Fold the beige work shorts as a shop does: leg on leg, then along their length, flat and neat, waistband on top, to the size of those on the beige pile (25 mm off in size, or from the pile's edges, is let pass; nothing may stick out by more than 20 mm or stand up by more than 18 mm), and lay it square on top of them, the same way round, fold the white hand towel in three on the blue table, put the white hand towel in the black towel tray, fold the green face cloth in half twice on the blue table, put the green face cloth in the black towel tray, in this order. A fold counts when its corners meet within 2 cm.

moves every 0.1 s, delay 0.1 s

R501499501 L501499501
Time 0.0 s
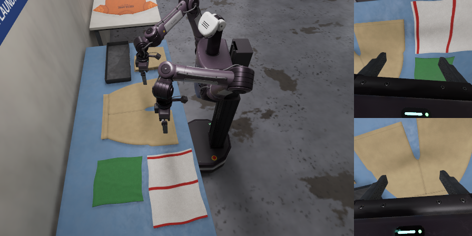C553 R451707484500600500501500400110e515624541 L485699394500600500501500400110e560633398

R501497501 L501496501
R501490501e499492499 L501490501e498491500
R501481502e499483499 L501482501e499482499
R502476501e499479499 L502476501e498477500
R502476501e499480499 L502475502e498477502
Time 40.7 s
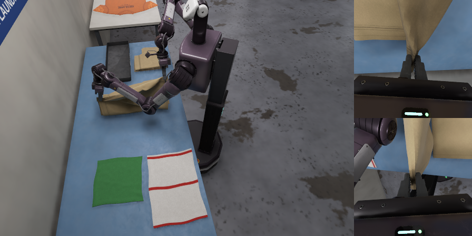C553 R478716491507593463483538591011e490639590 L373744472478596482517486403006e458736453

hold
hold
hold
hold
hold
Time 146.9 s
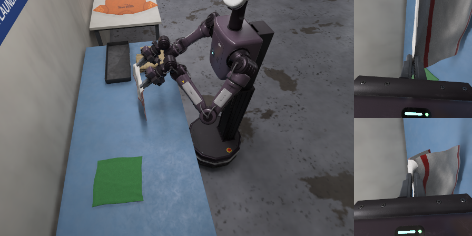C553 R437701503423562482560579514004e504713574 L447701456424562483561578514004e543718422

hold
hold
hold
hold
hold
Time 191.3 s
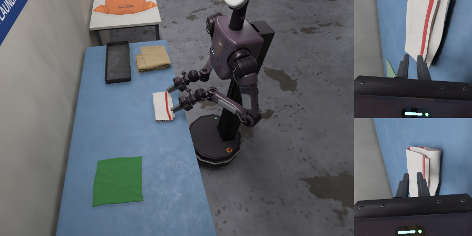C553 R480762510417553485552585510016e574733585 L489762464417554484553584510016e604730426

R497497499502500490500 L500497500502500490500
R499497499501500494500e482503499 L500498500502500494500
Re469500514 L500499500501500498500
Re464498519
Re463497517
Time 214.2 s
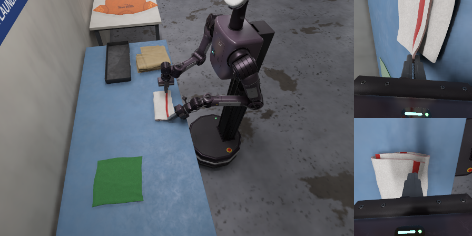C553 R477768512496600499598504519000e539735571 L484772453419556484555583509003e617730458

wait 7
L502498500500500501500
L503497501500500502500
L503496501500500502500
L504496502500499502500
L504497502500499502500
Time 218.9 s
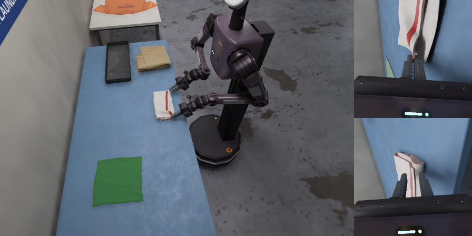C553 R486769517419557485556582511024e537724601 L489770458413547484546588509003e624726459

hold
hold
hold
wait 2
R499498500
R497497500500500501500e505501501
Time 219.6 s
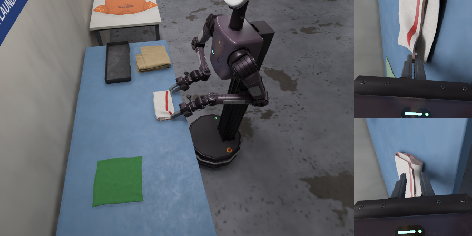C553 R486769517418555484554584510027e539725601 L489770458413547484546588509003e624726459

R496498500e508502502
R497499499499500501500e507502501
R497500499e505501501
R498502500e506501500
R498502499e506501500
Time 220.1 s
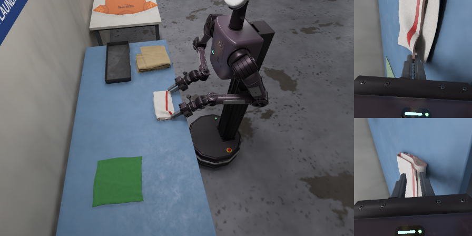C553 R483769517417553484552585510027e542725601 L489770458413547484546588509003e624726459

R498502499e505501499
R498501499e502501500
R496500500
R495499499
R496499499
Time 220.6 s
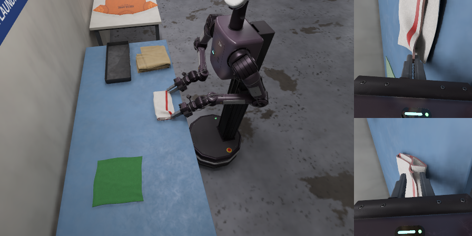C553 R481770516417553484552585510027e544726601 L489770458413547484546588509003e624726459

R496499499
R496499499
R496498499
R496497499
R497496499
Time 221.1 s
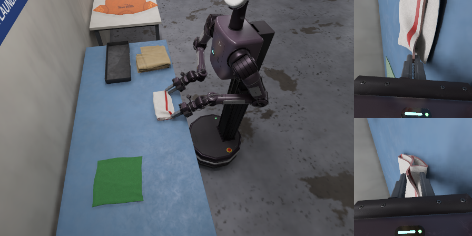C553 R478770516417553484552585510027e542726601 L489770458413547484546588509003e624726459

R497496499500500500497
R498497499
R500498500
hold
hold
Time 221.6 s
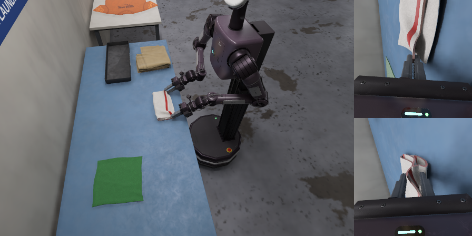C553 R477768516417553484552585510024e542725601 L489770458413547484546588509003e624726459

hold
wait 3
R501500499500500501503
hold
hold
hold
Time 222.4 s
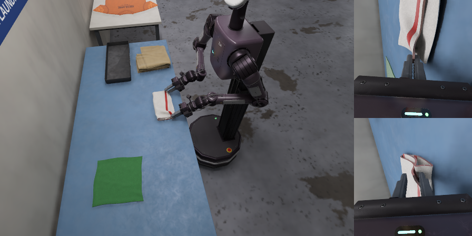C553 R477769515417553484552585510024e542726601 L489770458413547484546588509003e624726459

hold
hold
R501498500
R500497499
R499496499
R499496499501500499500
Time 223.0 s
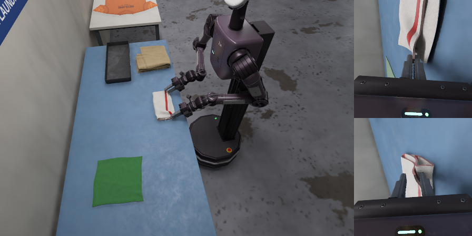C553 R477768515417553484552585510027e542726601 L489770458413547484546588509003e624726459

hold
R500499500500500500500
hold
R501499500500500500486
hold
hold
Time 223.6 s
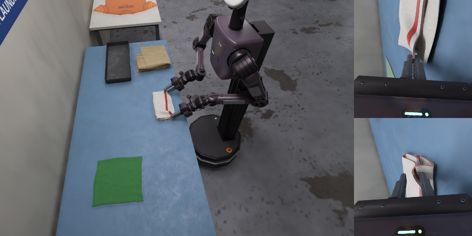C553 R476767515417554484553584510027e541726600 L489770458413547484546588509003e624726459

hold
R501500500500500501497
hold
R501499500500500500495
R501499500500500500495
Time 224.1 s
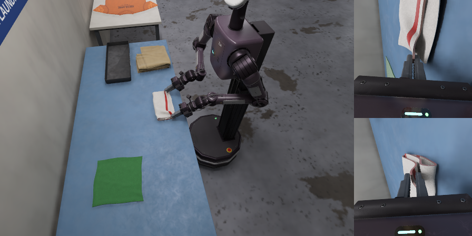C553 R476767515417553484552585510011e541726600 L489770458413547484546588509003e624726459

hold
hold
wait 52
R500496501500500499500 L500496499500500499500
R500493502 L499493499500500498500
R500493502500500499500 L498491499500500498500
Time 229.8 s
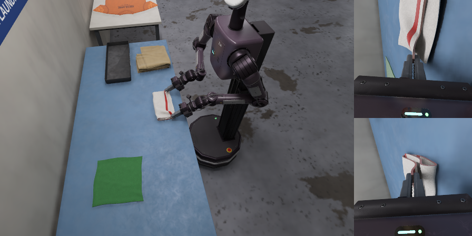C553 R476767515417554484553584510003e541726601 L489770458414548484547588509003e624726459

R500493502500500499500 L498491499500500497500
R499492502500500499500 L498491498500500497500
R499492503500500498500 L498492498500500497500
R499492503500500498500 L497491498501500497500
R498493503500500498500 L496491499501500497500
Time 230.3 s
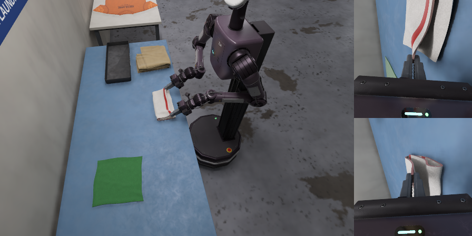C553 R476763517419556484555583510003e540724602 L487765457416552484551585509003e622727460

R497492503500500498500 L496491499500500497500
R497492502501500498500 L495490499500500497500
R497492502501500498500 L495491498501500496500
R497493502500500498500 L496492499501500496500
R498496502500500498500 L498495499501500497500
